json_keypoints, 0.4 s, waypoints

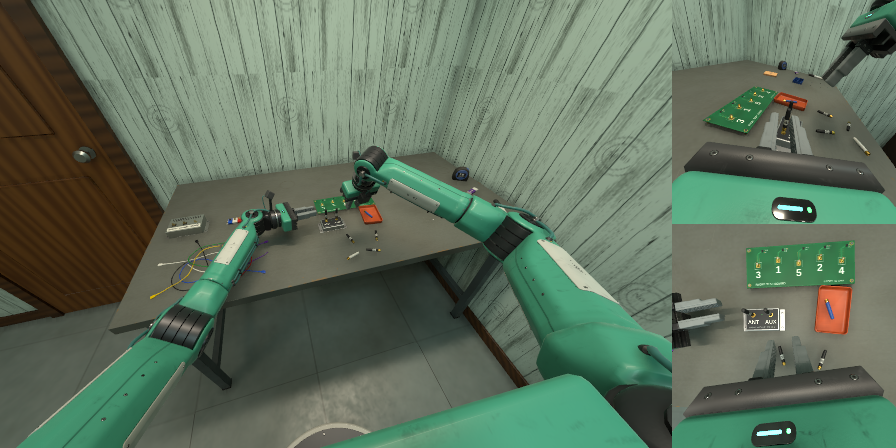R 743 -209 133, 41 8 -91, 21 -98 0, 24. L 800 -70 82, 24 -97 -10, -97 -24 1, 18. Camera 139 -20 591, 74 -16 -66, -21 -98 0
{"right": {"points": [694.5, -218.7, 241.9, 738.7, -187.0, 132.6, 747.9, -230.2, 132.8]}, "left": {"points": [771.6, 45.8, 93.4, 782.3, -74.6, 81.8, 818.7, -65.5, 81.5]}}

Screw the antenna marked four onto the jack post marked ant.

{"right": {"points": [743.3, -191.9, 251.6, 755.3, -159.5, 134.6, 777.4, -197.6, 134.6]}, "left": {"points": [794.1, 139.1, 145.0, 803.2, 20.8, 118.9, 839.7, 29.6, 118.9]}}
